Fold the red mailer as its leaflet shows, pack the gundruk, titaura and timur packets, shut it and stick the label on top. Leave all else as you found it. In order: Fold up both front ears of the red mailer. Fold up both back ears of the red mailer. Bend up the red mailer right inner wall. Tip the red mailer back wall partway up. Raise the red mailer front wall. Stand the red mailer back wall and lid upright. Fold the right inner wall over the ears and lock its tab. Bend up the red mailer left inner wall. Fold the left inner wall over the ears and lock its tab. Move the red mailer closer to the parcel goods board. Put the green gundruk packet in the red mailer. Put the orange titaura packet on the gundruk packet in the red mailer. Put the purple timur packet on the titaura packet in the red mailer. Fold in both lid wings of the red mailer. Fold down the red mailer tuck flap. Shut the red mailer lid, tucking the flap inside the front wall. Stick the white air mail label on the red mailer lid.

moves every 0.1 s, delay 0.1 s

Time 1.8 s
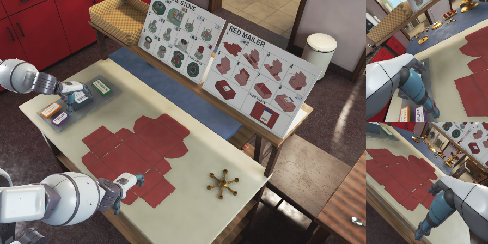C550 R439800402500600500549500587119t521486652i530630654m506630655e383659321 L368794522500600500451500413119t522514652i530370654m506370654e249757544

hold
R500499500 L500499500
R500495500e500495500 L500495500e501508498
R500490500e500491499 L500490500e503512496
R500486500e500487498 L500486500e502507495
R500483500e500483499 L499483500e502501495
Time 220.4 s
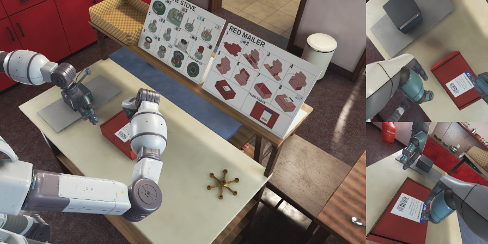C550 R439794495500600501436499577018t521532653i522586655m509554593e461746367 L385788500548566442540424448024t521472654i522411655m508445593e258724532

R523477456499502501500 L468475533506515507500e483472506
R525480456499502500500 L478481525504511505500
R525484455499503500500i500501500 L490494511
R525484455499503500500t500499500
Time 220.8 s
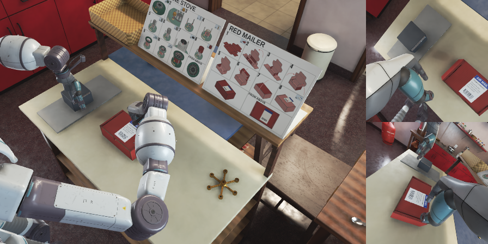C550 R448787478500600501438499579024t521528653i522589654m509554593e466739348 L377782508537570440537429440024t521472654i522411655m508445593e252716533

R525483456499503500500
R517488468e505484471
R507495487
R501500499
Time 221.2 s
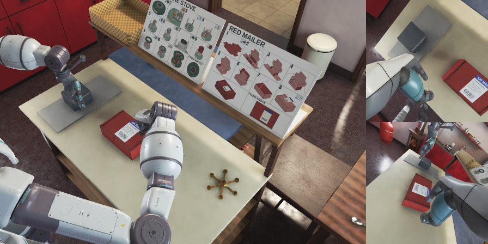C550 R456781465500600501441500580024t521527653i522589655m509554593e468733335 L377782508537571440537429440024t521472654i522411655m508445593e253716533

hold
hold
hold
L500499498
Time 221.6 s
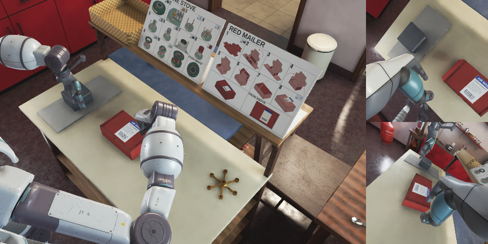C550 R456781465500600500441500580024t521527653i522589655m509554593e468733335 L377782508537570440537429440024t521472654i522411655m508445593e253716533

R500501499 L499499498
L499500499
hold
hold
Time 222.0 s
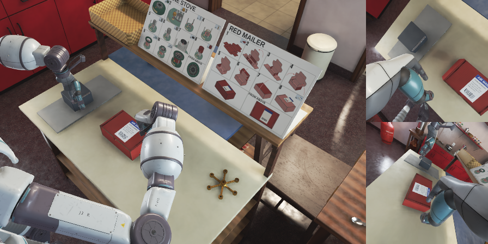C550 R456782465500600500441500580024t521527653i522589655m509554593e468733335 L377782507537570440537429440024t521472654i522411655m508445593e252716533

hold
hold
R500500500
hold
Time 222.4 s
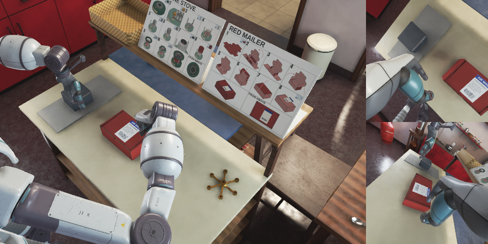C550 R456781465500600500441500580024t521527653i522589655m509554593e468733335 L377782507537570440537429440024t521472654i522411655m508445593e252716533

hold
hold
hold
hold
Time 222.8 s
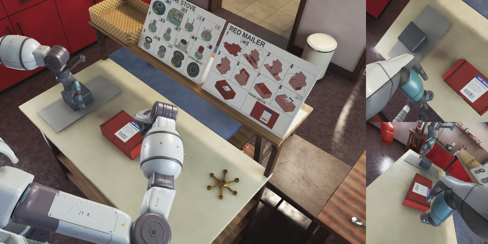C550 R456781465500600500441500580024t521527653i522589655m509554593e468733335 L377782507537570440537429440024t521472654i522411655m508445593e252716533

done
